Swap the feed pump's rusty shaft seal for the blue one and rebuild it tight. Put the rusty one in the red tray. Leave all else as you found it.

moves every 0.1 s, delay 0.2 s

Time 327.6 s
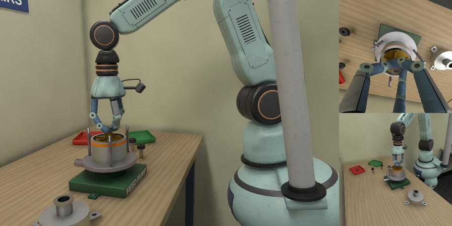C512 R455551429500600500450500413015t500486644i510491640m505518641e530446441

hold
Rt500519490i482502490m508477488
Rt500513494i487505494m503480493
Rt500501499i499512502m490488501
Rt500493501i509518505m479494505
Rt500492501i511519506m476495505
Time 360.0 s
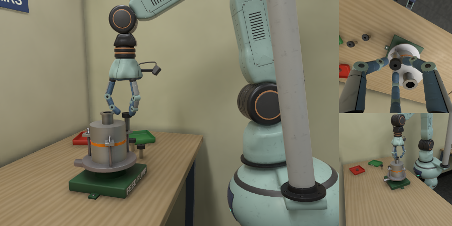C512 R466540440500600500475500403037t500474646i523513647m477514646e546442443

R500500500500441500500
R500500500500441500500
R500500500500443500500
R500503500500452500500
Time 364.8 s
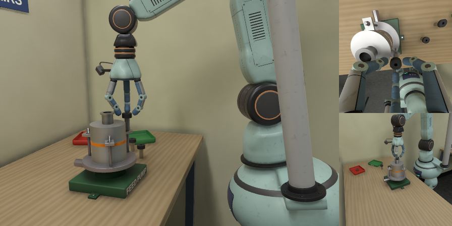C512 R466540440500600500571500570037t500473646i523513647m478514646e546442443

R500500500500442500500
R500500500500442500500
R500500500499440499500
R500500500499440499500
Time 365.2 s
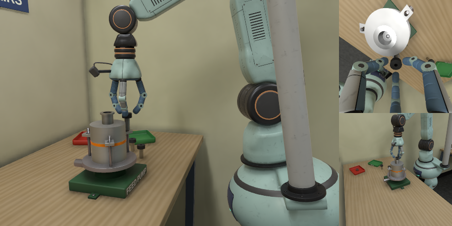C512 R466540440500600500492500600037t500473646i523513647m477514647e546442443

R500501500500441500500
R500500500500440500500
R500500500500442500500
R500500500499441500500
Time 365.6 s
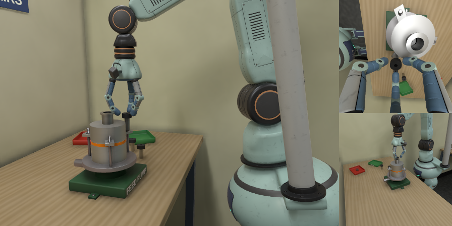C512 R466540440500600500417500555037t500473646i523513647m477514647e546442443

R500500500499441500500
R500500500500440500500
R500500500500442500500
R500500500500442500500
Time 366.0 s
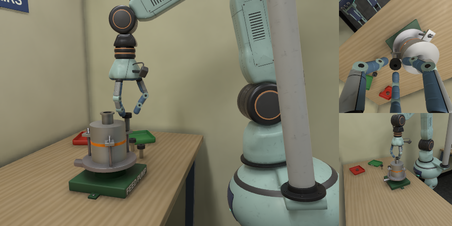C512 R466540440500600500405500469037t500473646i523513647m477514647e546442443

R500500500500442500500
R500500500500441500500
R500500500500440500500
R500500500500441500500
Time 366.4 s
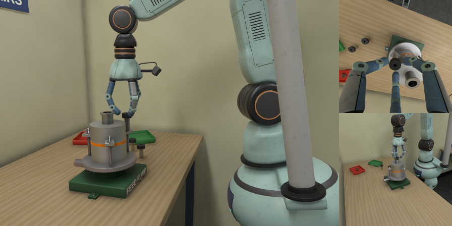C512 R466540440500600500464500407037t500473646i523513647m477514647e546442443

R500500500500441500500
R500500500500441500500
R500500500500441500500
R500501500500443500500
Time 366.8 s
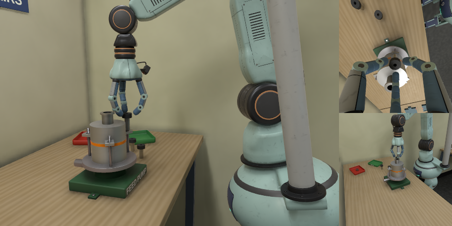C512 R466540440500600500550500414037t500473646i523513647m477514647e546442443

R500503500500451500500
R500505500500463500500t500505500i496497500m505497500
R500505500500478500500
R500503500500490500500t500505500i495497500m505496500
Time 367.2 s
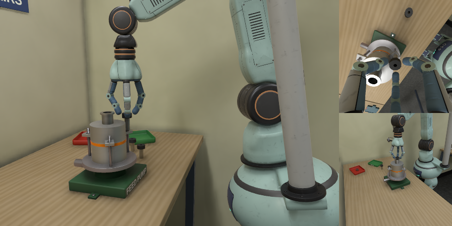C512 R466541440500600500597500474037t500473646i523513647m477514647e545442443

Rt500505500i495497500m505496499
R500500500500499500500t500499500i498499500m505497500
Rt500501499i498499499m502499499
Rt500507497i491495495m509495495
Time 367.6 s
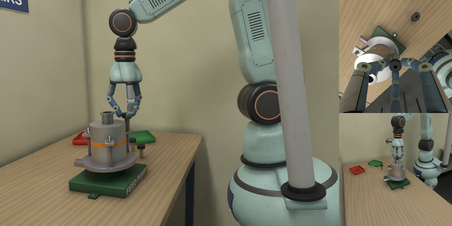C512 R466542440500600500599500489026t500478647i519511647m483510647e545442443

R500500500500503500500t500513495i485491492m514492492
R500500500500515500500i485491492m514492492
R500500500500529500500
R500500500500544500500
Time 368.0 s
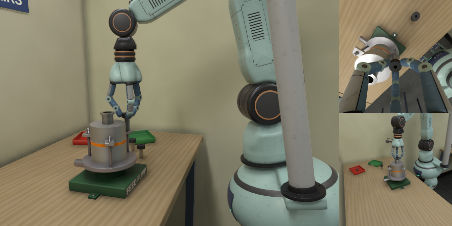C512 R466542440500600500599500485023t500480646i518509646m484509646e545442443

R500500500500554500500t500512495i484492492m514491492
R500500500500559500500i483492491m515490491
R500500500500558500500t500514494i481491490m517489490
R500500500500559500500t500516492i479490488m519488488
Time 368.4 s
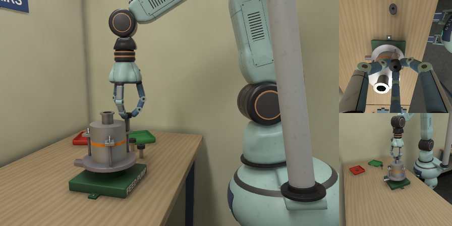C512 R465542440500600500566500425023t500480646i518509646m484509646e545442443

R501500500500559500500t500516493i480490489
R501500500500558500500
R500499500500559500500m520488488
R500499500500559500500
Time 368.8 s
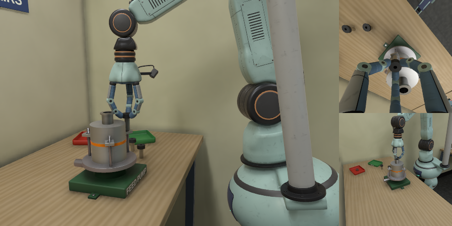C512 R465542440500600500482500402022t500480646i517509646m484509646e545442443

R501500500500560500500
R501500500500558500500
R501500499500558500500
R500500499500560500500
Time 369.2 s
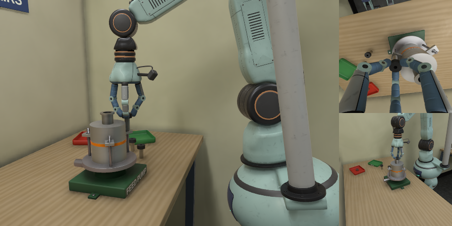C512 R465542440499600500413500451022t500481646i517510646m484509646e545442443

R500499500500559500500
R501499499500560500500
R501500499500560500500
R500500500500558500500
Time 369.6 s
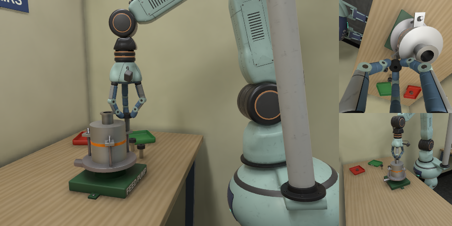C512 R465542440500600500408500538022t500481646i517510646m484510646e545442443

R500500500500559500500
R500500499500559500500
R501500499500559500500
R501500500500558500500
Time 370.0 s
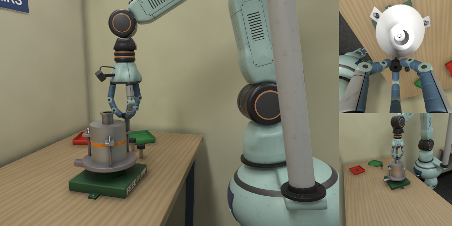C512 R465542440500600500472500596022t500481646i517510646m484510646e544442443

R500500500501559500500
R500500499501560500500
R500500499500558500500t500511495i484492492m515489491
R501500500500551500500t500504499i494497498m505496498
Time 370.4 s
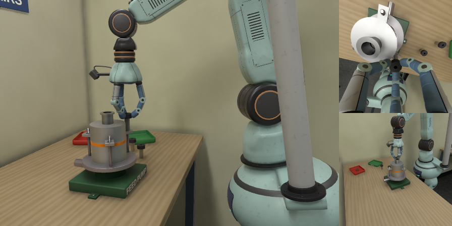C512 R465542440500600500557500582022t500481646i517510646m484510646e544442443

R501500500500541500500t500499500i501500500m499500500
R500500499500526500500t500497500i503502500m497502500
R500499500500509500500t500496500i504503500m496503500
R500496500500486500500t500494500i504504500m493503500
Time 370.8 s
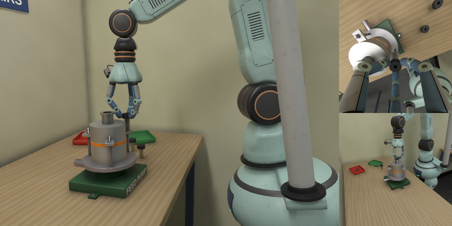C512 R466542440500600500597500526026t500479647i519510647m483510647e545442443

R500493500500467500500t500496500m495502500
R500495500500453500500i501501500
R500499500500444500500
R500500500500442500500
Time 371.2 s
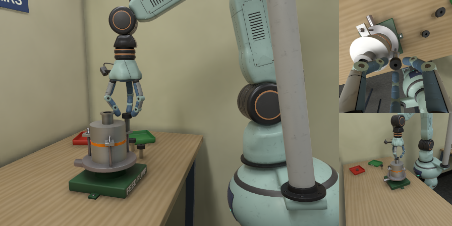C512 R466540440500600500585500553037t500473647i523513647m477513647e545442443

R500500500500441500500
R500500500500442500500
R500500500499442500500
R500500500499442500500
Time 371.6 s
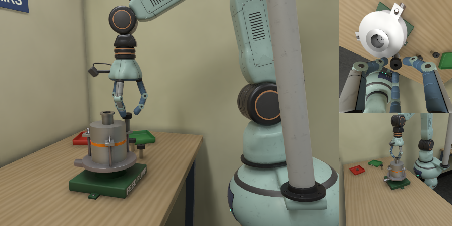C512 R466540440500600500512500599038t500473647i523513647m477513647e546442443

R500500500500442500500
R500500500500441500500
R500500500500440500500
R500500500500441500500
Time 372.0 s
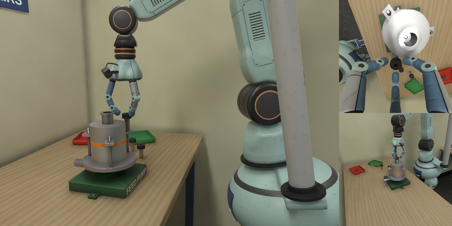C512 R466540440500600500431500572038t500473647i523513647m477513647e546442443

R500500500500441500500
R500500500500441499500
R500500500500441499500
R499500500500441500500
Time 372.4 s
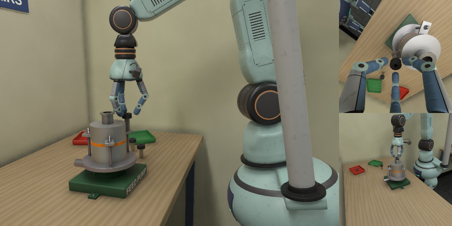C512 R466540440499600500400499492037t500473647i523513647m477513647e546442443

R500500500499441500500
R500500500500440500500
R500501500500440500500
R500500500500441500500
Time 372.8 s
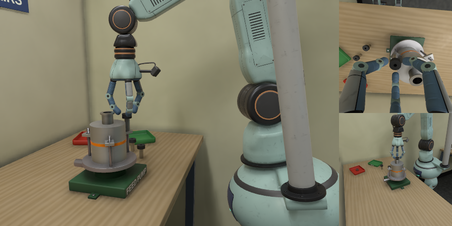C512 R466540440500600500444500417037t500473647i523513647m477513647e545442443

R500500500500441500500
R500500500500442500500
R500500500500440500500
R500500500500441500500
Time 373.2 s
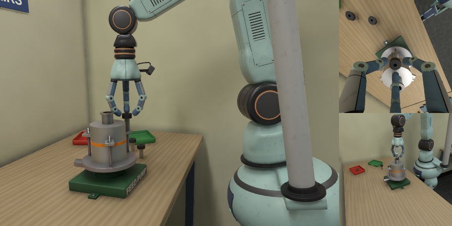C512 R466540440500600500530500404037t500473647i523513647m477513646e546442443

R500501500500443500500
R500503500500452500500
R500505500500463500500t500505500i495497500m504498500
R500505500500478500500
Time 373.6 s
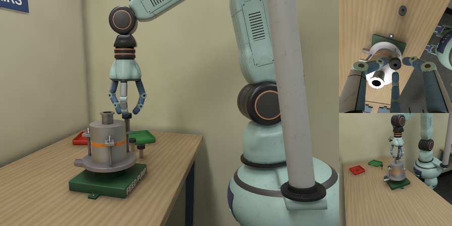C512 R466541440500600500592500461037t500473647i523513647m477513646e546442443

R500503500500490500500t500505500i495497500m504498500
Rt500505500i495497500m504498500
R500500500500499500500t500505500i495497500m504498500
Rt500500499i500500499m504497500
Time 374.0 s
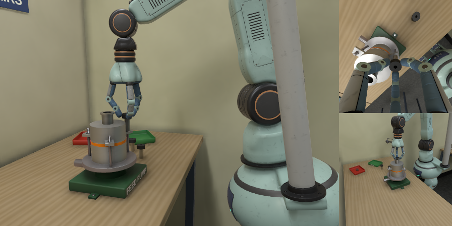C512 R466542440500600500599500489027t500478647i518511647m481511647e545442443

Rt500504498i494496497m505497498
R500500500500503500500t500511495i486492492m512493493
R500500500500515500500t500513495i484491492m514492492
R500500500500529500500
